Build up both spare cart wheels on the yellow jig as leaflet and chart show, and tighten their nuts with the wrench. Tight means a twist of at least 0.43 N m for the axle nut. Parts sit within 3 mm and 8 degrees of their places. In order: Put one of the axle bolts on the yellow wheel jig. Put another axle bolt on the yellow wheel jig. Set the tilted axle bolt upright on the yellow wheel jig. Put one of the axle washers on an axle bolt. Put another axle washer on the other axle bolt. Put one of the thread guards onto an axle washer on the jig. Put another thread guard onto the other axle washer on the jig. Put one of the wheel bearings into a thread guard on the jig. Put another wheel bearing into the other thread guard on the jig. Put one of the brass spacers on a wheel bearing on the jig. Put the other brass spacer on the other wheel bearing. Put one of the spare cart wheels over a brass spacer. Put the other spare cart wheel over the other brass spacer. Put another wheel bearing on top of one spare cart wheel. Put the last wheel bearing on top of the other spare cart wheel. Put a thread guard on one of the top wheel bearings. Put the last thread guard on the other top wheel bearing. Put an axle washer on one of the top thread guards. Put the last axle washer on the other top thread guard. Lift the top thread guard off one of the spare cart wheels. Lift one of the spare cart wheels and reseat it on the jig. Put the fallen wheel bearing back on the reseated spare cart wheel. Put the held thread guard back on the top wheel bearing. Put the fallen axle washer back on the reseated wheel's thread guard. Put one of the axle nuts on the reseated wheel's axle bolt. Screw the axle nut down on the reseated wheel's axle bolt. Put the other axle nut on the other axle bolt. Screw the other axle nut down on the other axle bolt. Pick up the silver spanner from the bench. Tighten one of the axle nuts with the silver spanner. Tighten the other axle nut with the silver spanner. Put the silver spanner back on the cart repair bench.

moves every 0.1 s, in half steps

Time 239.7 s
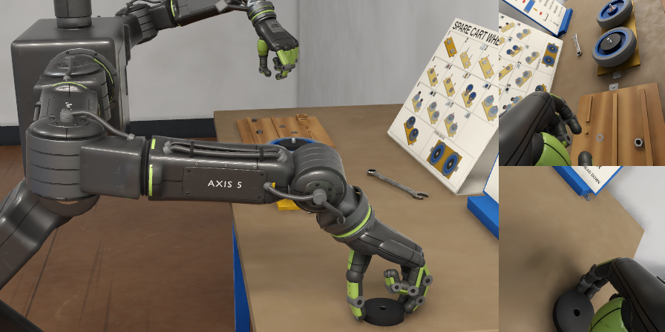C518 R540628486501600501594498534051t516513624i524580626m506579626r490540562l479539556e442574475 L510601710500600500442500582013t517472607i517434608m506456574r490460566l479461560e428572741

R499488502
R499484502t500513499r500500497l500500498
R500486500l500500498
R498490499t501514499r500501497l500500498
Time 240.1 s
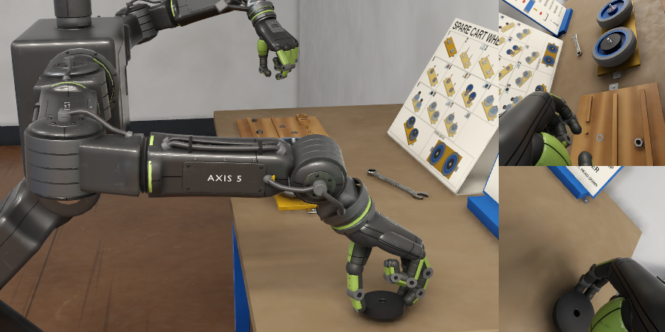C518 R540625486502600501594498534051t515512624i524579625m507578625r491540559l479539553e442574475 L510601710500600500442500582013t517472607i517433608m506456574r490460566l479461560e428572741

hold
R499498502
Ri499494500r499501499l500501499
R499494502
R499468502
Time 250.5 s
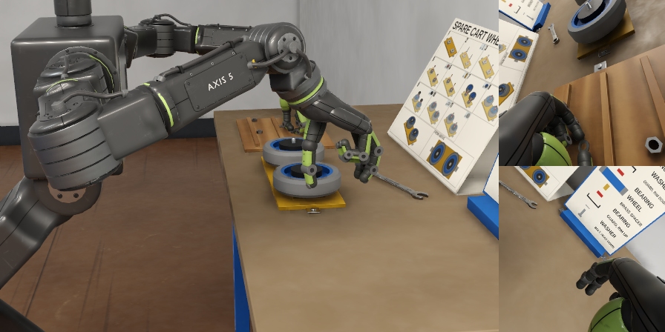C518 R527597527500600501593499535065t515507624i524587625m507587625r490540566l479539559e445570476 L522632701501600498454502589006t517471606i519444608m506456574r490460566l479461560e440580739

Li500504500
Lt500498500i500500499
Lt500496498i500502498m500500498r500500498l500500498
Lt501495498m500500497r500500497l501500497
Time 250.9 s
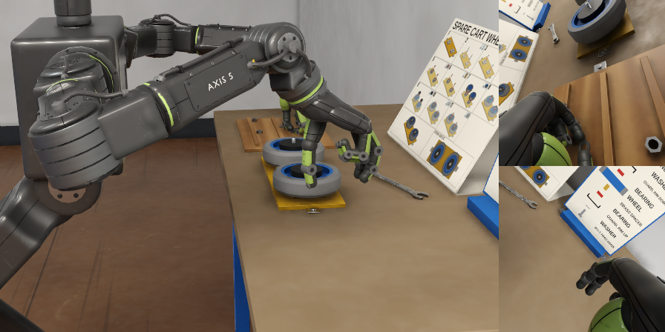C518 R527597527500600501593499536065t515507624i524587625m507587625r490540566l479539559e445570476 L522632701501600498454502589005t517470606i519445608m506456574r490460566l479461559e440580739

L497498500i501504499m500500497r500500497
L497492500i501505498m500500497r500500497l501500497
L498486499t499498499m500500497r500500497
L500482500
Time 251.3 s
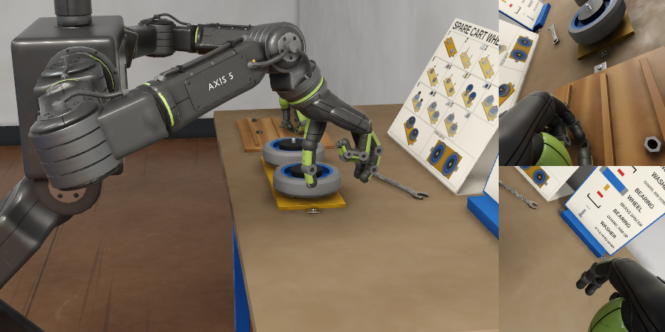C518 R528597527500600501593499536065t515507624i524587625m507587625r490540566l479539559e445570476 L522631701501600498454502589004t518469607i519444609m507456570r490460561l479461555e440580739

L500484500m500500497r500500497l500500498
hold
Lt500498498m500500497r500499498l500499498
hold
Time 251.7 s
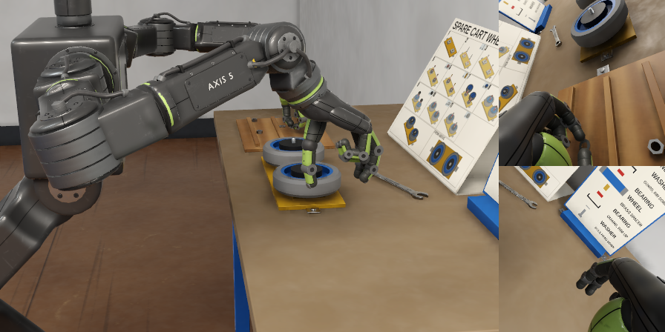C518 R527597527500600501593499536065t515507624i524587625m507587625r490540566l479539559e445570476 L522629701501600498454502589004t518469607i519444609m507456566r490460559l479460553e440580739

hold
L498468499m500499499r499499499l500499499e502488501
L499436492e502480501
L498418473e507476500
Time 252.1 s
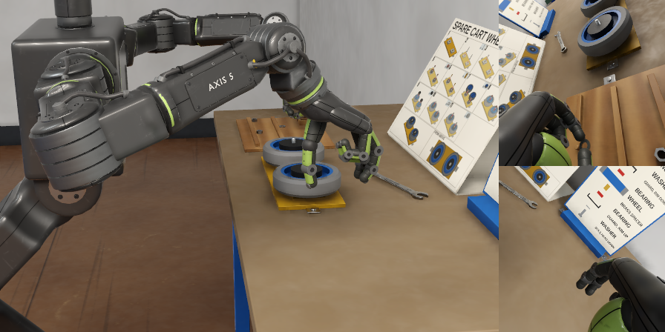C518 R527597527500600501593499536065t515507624i524587625m507587625r490540566l479539559e445571476 L522621700501600498454502589004t518469607i519444609m507455565r490459558l478459552e440577739

L497418450e515478496
L498436426
L500460407
L500482400
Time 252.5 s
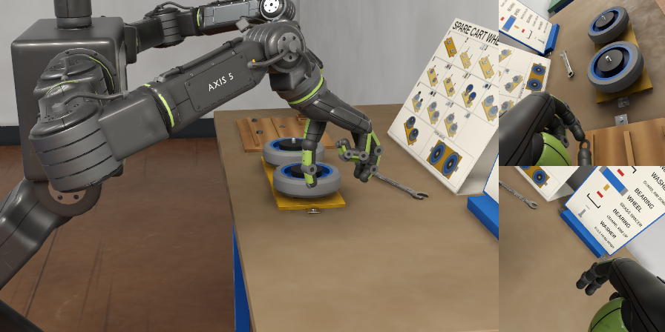C518 R527597527500600501593499536065t515507624i524587625m507587625r490540566l479539559e445571476 L522609683501600499454501589004t518469607i519444609m507455565r490459558l478459552e445574738

L501492396
L500498394
L498498393
L498498393e557492471
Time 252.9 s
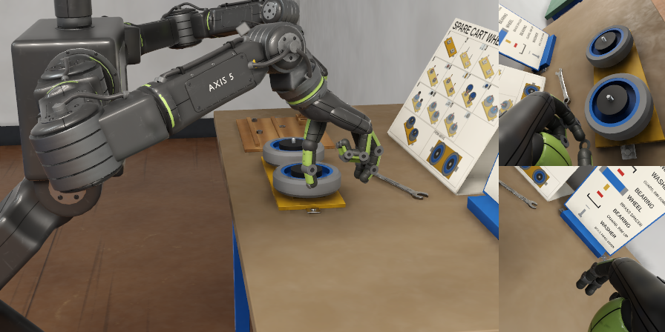C518 R528597527500600501593499536065t515507624i524587625m507587625r490540566l479539559e445571476 L522609659501600499454501589004t518469607i519444609m507455565r490459558l478459552e456574733

L498498396e561488463
L498498396e563486457
L498498396
L498498396
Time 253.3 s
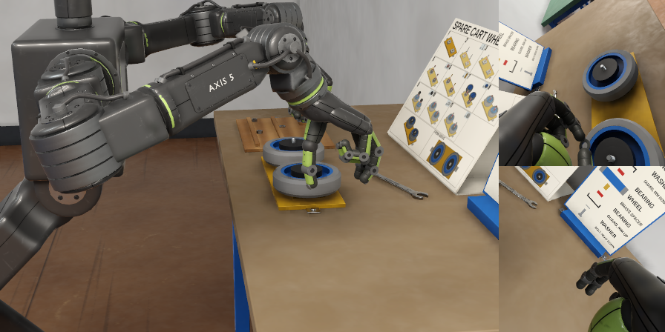C518 R528597527500600501593499536065t515507624i524587625m507587625r490540566l479539559e445571476 L522609636500600499454501589004t518469607i519444609m507455565r490459558l478459552e470571724

L498498396
L498498396
L497498398e557486428
L497498398e552482424
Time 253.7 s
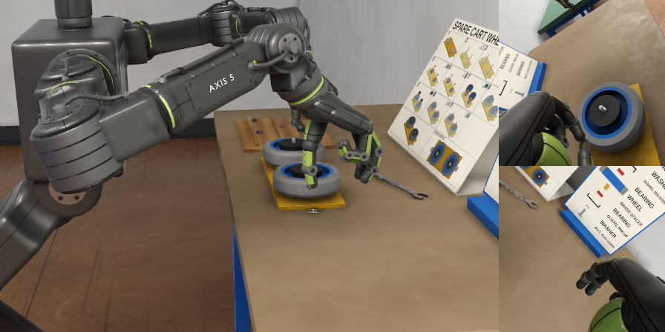C518 R528597527500600501593499536065t515507624i524587625m507587625r490540566l479539559e445571476 L522609613500600499454501589004t518469607i519444609m507455565r490459558l478459552e484569709

L498500403
L498512426
L498526456
L498518483
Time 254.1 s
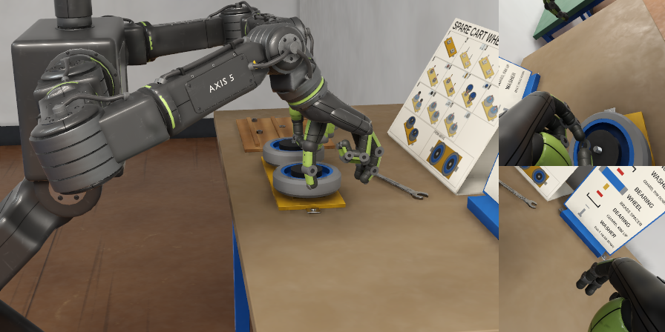C518 R528597527500600501593499535065t515507624i524587625m507587625r490540566l479539559e445571476 L522612598500600499454501589004t518469607i519444609m507455565r490459558l478459552e491569695

hold
hold
hold
hold
hold
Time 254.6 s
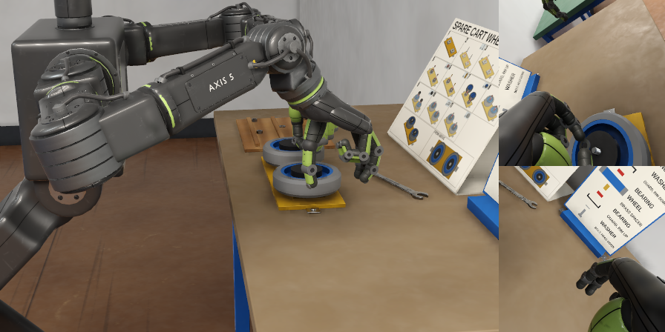C518 R528597527500600501593499536065t515507624i524587625m507587625r490540566l479539559e445571476 L522612598501600498454502589004t518469607i519444609m507455565r490459558l478459552e491569695

Lt499499498r500499500
L498498503
hold
L498498503
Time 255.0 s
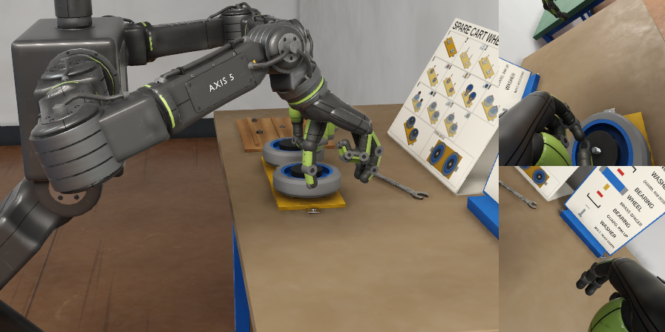C518 R528597527500600501593499536065t515507624i524587625m507587625r490540566l479539559e445571476 L522613599501600498454502589005t518469607i519444608m507455565r490458558l478459552e491569695

hold
hold
L499516502
L499530502
L498530503
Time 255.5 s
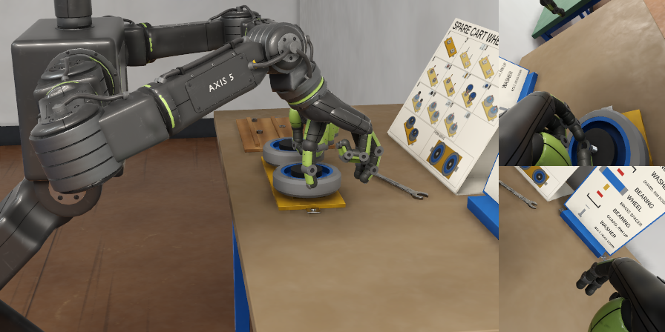C518 R528597527500600501593499536065t515507624i524587625m507587625r490540566l479539559e445571476 L522616599500600498454502589005t517469607i519444608m507455565r490458558l478459552e491572695

L498520503
L497516500
L497514500
L499508502
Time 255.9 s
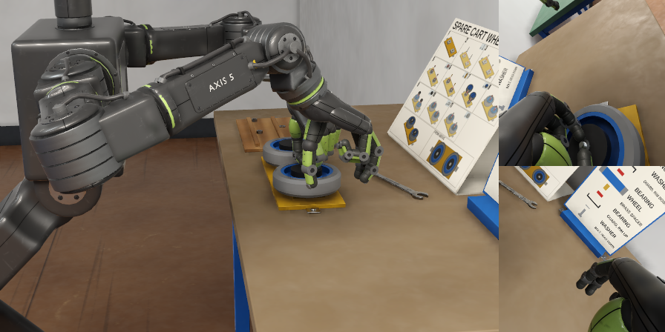C518 R528597527500600501593499536065t515507624i524587625m507587625r490540566l479539559e445571476 L522620598501600498454502589005t517469607i519444608m507455565r490458558l478459552e491574695

hold
L498500503
hold
hold
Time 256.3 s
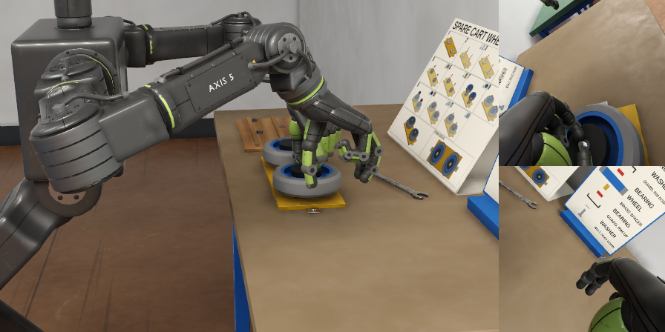C518 R528597527500600501593499536065t515507624i524587625m507587625r490540566l479539559e445571476 L522621599501600498454502589005t517470607i519444608m507455565r490458558l478459552e491574695

Lt499498499i500503498
Lt500499500i500501500
Lt500502500i500498500
Lt500505501i500496500
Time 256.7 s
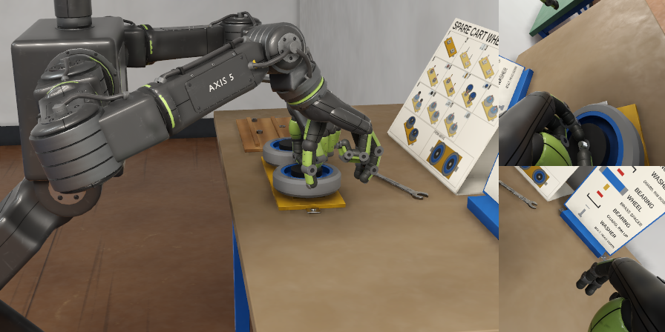C518 R528597527500600501593499536065t515507624i524587625m507587625r490540566l479539559e445571476 L522621599501600498454502589006t517470607i519443608m507455565r490458558l478459552e491574695

Lt499508500i499491500m500500501r500500501l500500501
Lt499507500i498488500m500501505r500502503l500500503
Lt499506500i498490500m500500506r500503504
Lt500504500i499493500m500500506r500503504l501502505
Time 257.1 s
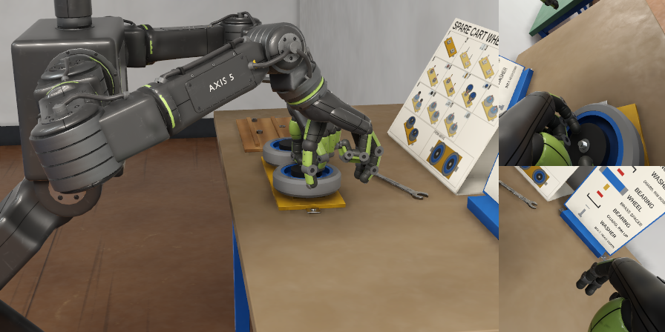C518 R528597527500600501593499536065t515507624i524587625m507587625r490540566l479539559e445571476 L522621599501600498454502589019t516478606i517432607m507456570r490460561l478459555e491574695

L498490503t501498500i500498500m500500505r500500506l501502505
L498460506500502500500t501491498i502509497m500501502r500499503l501501503
L498436519t501482494i503518492m500500498r500499499l500500499
L495442554500506500500t500501500i500500501m499500500r500500499l501500500e477472543
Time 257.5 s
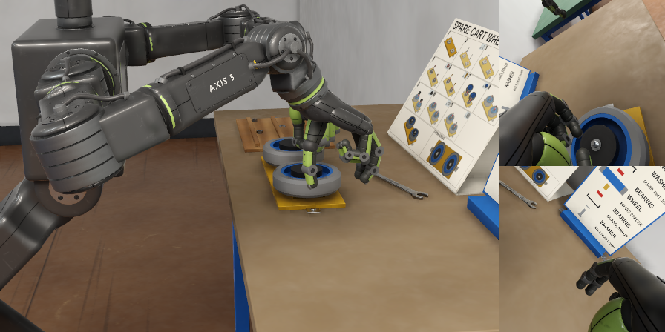C518 R528597527500600501593499536065t515507624i524587625m507587625r490540566l479539559e445571476 L522612602501600499455501589002t517466603i519443602m507456572r490460564l479460558e491571697

L492460587500508500500t500505502i499494504m500500502r500500502l500500501e462486567
L492480607500510500500t500506502m500500502r500500502e450502580
L491494611500510500500t500501501m500500501e444512578
L493498612500510500500e439514574
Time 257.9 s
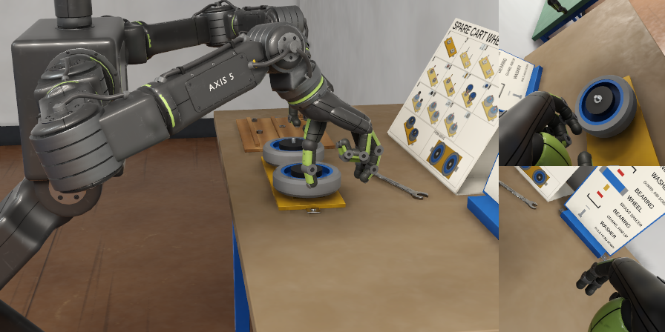C518 R528597527500600501593499536065t515507624i524587625m507587625r490540566l479539559e445571476 L521608625501600498462502592013t517473606i518434608m506456574r490460566l478461559e480570713

L492500610500512500500e438516566
L492500610500512500500e438514559
L492500610502510501500e439512551
L491498611502510501500e439510544
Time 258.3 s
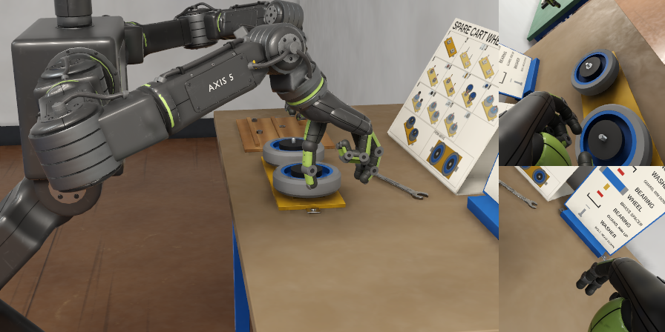C518 R528597527500600501593499536065t515507624i524587625m507587625r490540566l479539559e445571476 L519609649501600499469502595013t517473606i518434608m506456574r490460566l478460559e466573727

L492498610500512500500e441506538
L491498611500512500500
L491498611502510501500
L492500610502510501500
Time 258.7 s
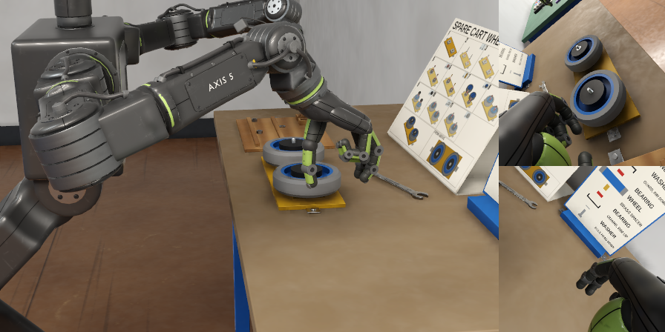C518 R528597527500600501593499536065t515507624i524587625m507587625r490540566l479539559e445571476 L518609673501600498477502597013t517473606i518434608m506456574r490460566l478460559e453575734

L492498610500512500500
L492498610500512500500
L492500610502510501500
L492504610502510501500e484492508
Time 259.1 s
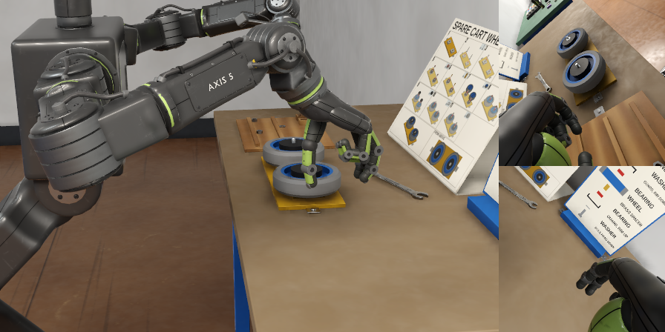C518 R527597527500600501593499536065t515507624i524587625m507587625r490540566l479539559e445571476 L517609697500600498485502599013t517473606i518434608m506456574r490460566l478460559e446576737

L493516605502510501500
L494540591500510500500
L494562568500508500500
L497568538
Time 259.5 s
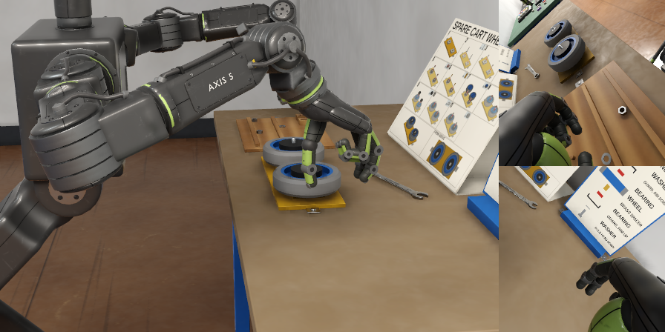C518 R527597527500600501593499536065t515507624i524587625m507587625r490540566l479539559e445571476 L516619715500600497491503600013t517473606i518434608m506456574r490460566l478460559e444577738

L499556514
L498528503
L498506499
L498498499
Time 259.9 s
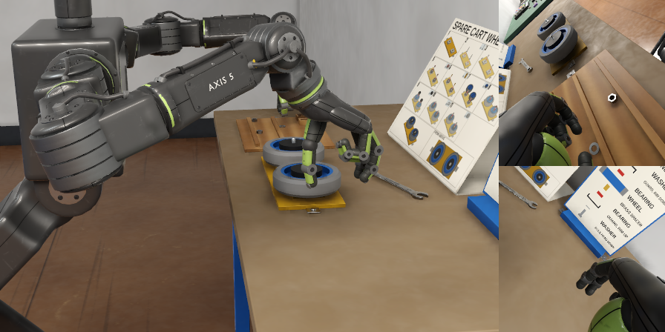C518 R527597527500600501593499536065t515507624i524587625m507587625r490540566l479539559e445571476 L516625716500600498491502600013t517473606i518434608m506456574r490460566l478460559e443579738

hold
hold
hold
L500498497
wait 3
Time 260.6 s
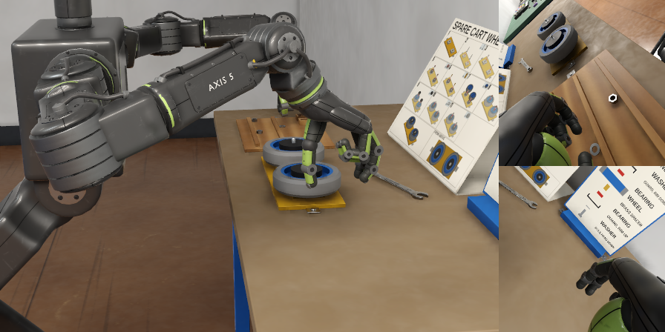C518 R527597527500600501593499536065t515507624i524587625m507587625r490540566l479539559e445571476 L516625715500600498491502600013t517473606i518434608m506456574r490460566l478460559e443579738

L498512499
L498526499
L497530500
L499526502
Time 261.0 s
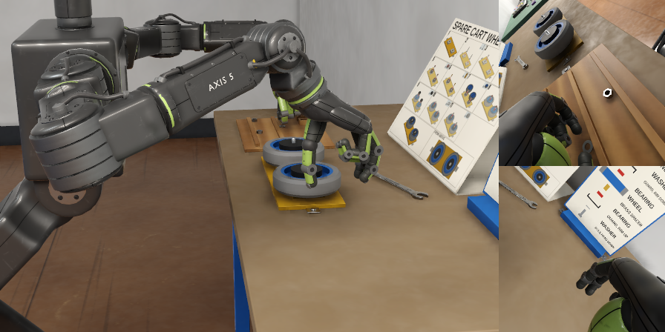C518 R527597527500600501593499536065t515507624i524587625m507587625r490540566l479539559e445571476 L516630715500600498491502600013t517473606i518434608m506456574r490460566l478460559e443580738

L499520502
L498512499
hold
hold
Lt500495501i500504501
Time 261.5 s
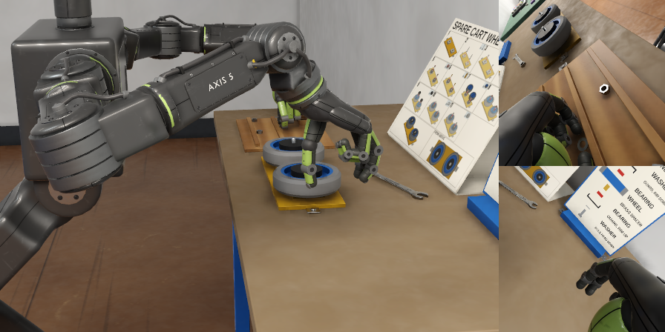C518 R527597527500600501593499536065t515507624i524587625m507587625r490540566l479539559e445571476 L516633715500600498491502600012t517473606i518434607m506456574r490460566l478460559e443581738

hold
Li500505500
Li500505500
Lt500498500i500505500
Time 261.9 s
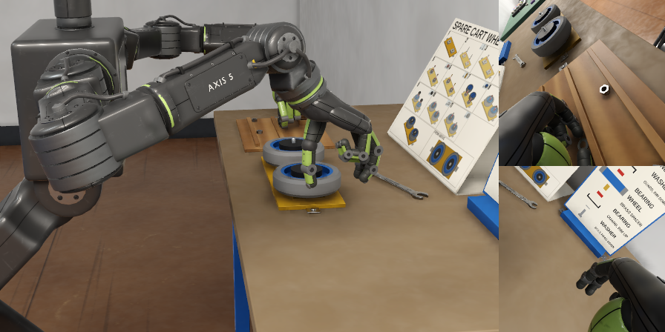C518 R527597527500600501593499536065t515507624i524587625m507587625r490540566l479539559e445571476 L516632715500600498491502600005t517468606i518440608m506456574r490460566l478460559e443581738

Lt500498500i500505500
Li500503500
Lt500499499i500502499
L499502502t501497498i501503498m500500497r500500497l500500498
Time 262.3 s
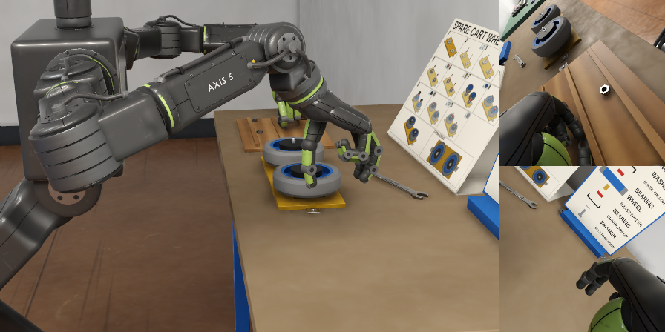C518 R527597527500600501593499536065t515507624i524587625m507587625r490540566l479539559e445571476 L516632715500600498491502600004t517468607i518442608m506456574r490460566l478460559e443581738

L499496502l501500497
L499488502t500496498i501505498m500500497r500500497
L497482500m500500497r500500497l501499498
L498482499m500500497r500500497l500500498
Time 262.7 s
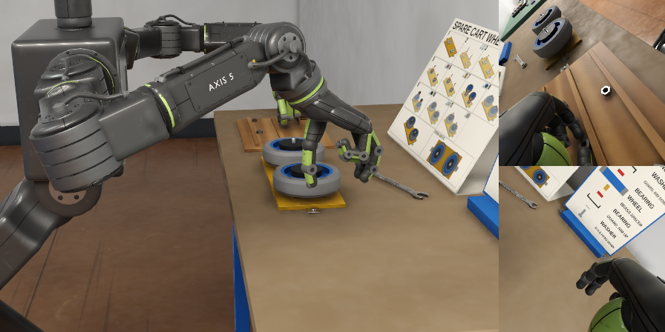C518 R528597527500600501593499536065t515507624i524587625m507587625r490540566l479539559e445571476 L516631716500600498491502600003t518467607i519442608m506456570r490460562l479460556e443581738

Lt500497498m500500497l500500498
Lt499498499i500504498m500500497r500499498l500499498
Lm500500499r500498499l500499499
Lr500498500
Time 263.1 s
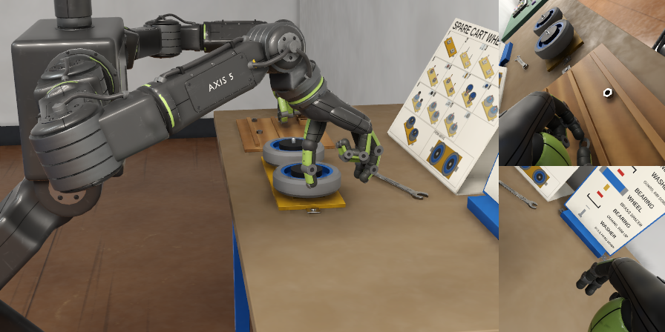C518 R527597527500600501593499536065t515507624i524587625m507587625r490540566l479539559e445571476 L516630715500600498491502600003t517467607i518442608m506456566r490460559l478459554e443580738

L497492500m500500501l500501501
L498470499
L499444492
L499424474e504476501
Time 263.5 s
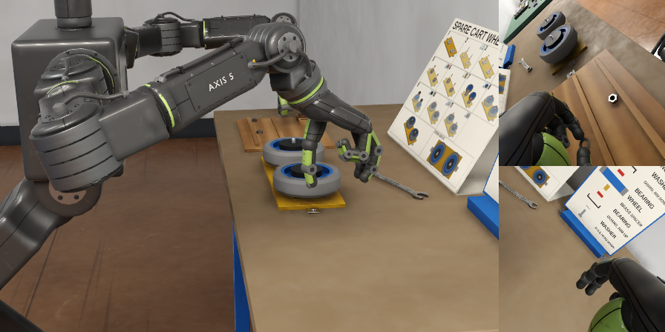C518 R528597527500600501593499536065t515507624i524587625m507587625r490540566l479539559e445571476 L516621714500600498491502600003t517467607i518442608m506456567r490458560l478460555e444577738

L500420457e506476499
L502438434e510486497
L502460414e512488497
L502480404e518494493
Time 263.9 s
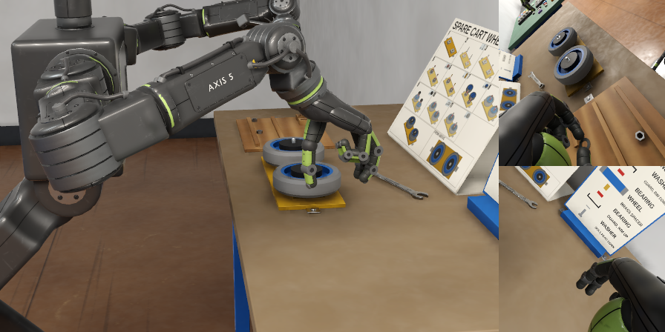C518 R527597527500600501593499536065t515507624i524587625m507587625r490540566l479539559e445571476 L516610701500600498491502600003t517467607i518442608m506456567r490458560l478460555e445575737

L502490401
L502498401
L504498402
L502498401
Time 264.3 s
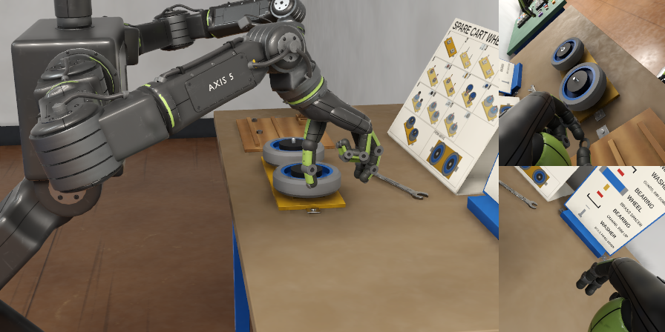C518 R527597527500600501593499536065t515507624i524587625m507587625r490540566l479539559e445571476 L517609679500600498491502600003t517467607i518442608m506456567r490458560l478460555e452575735

L502498401
L502500401e546494475
L502500401
L504498402
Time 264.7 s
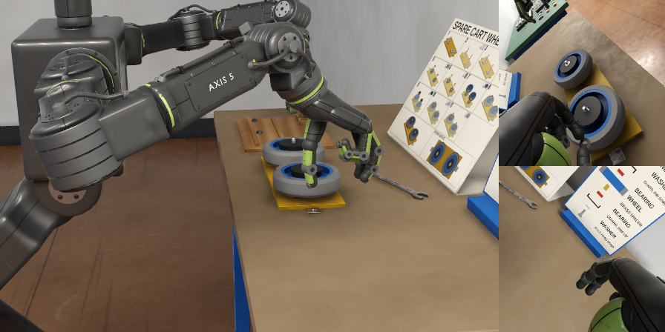C518 R528597527500600501593499536065t515507624i524587625m507587625r490540566l479539559e445571476 L518609657500600498491502600003t517467607i518442608m506456567r490458560l478460555e462575729

L501500408
L500510430
L500520457
L499514482
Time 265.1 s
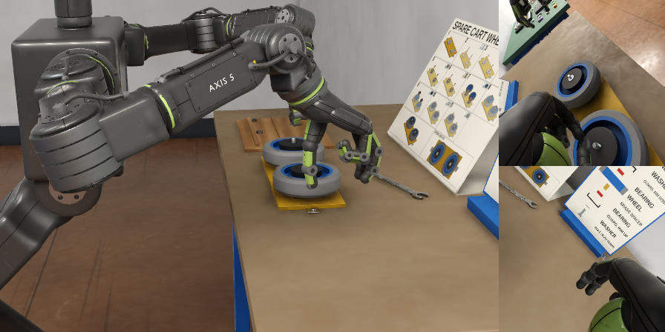C518 R528597527500600501593499536065t515507624i524587625m507587625r490540566l479539559e445571476 L518612641500600498491502600003t517467607i518442608m506456567r490458560l478460555e471576723

L497504498
hold
hold
hold
hold
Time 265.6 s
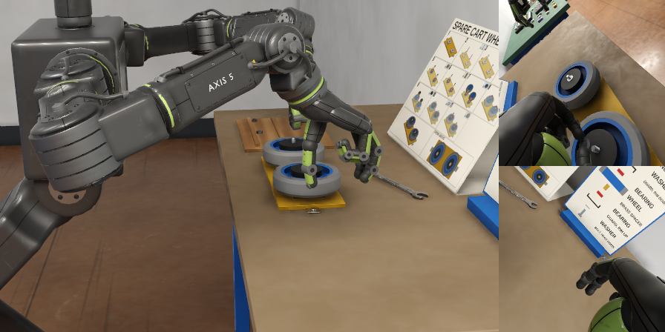C518 R528597527500600501593499536065t515507624i524587625m507587625r490540566l479539559e445571476 L518613641500600498491502600003t517467607i518442608m506456567r490458560l478460555e471577723

hold
L498498503
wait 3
L498514503
L498530503e495508504
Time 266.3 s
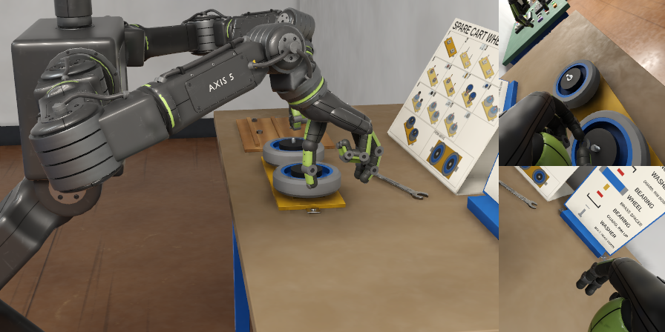C518 R528597527500600501593499536065t515507624i524587625m507587625r490540566l479539559e445571476 L518614641500600498491502600003t517467607i518442608m506456567r490458560l478460555e471577723

L496530502e495506504
L497520500
L497518500
L497516500
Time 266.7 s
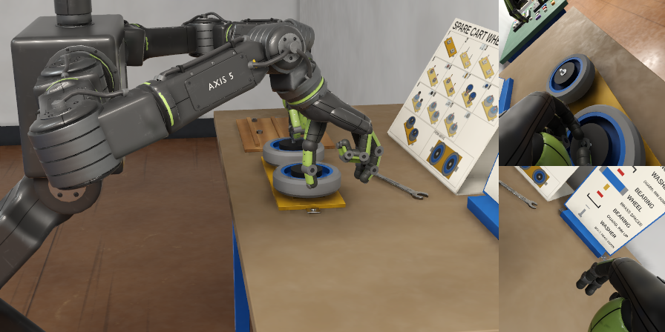C518 R528597527500600501593499536065t515507624i524587625m507587625r490540566l479539559e445570476 L518619641500600498491502600002t517467607i519443607m506456567r490458560l478460555e470579723

L499510502
Lt501498499i500502500m500500501r500500501l501500500
Lt501499500
hold
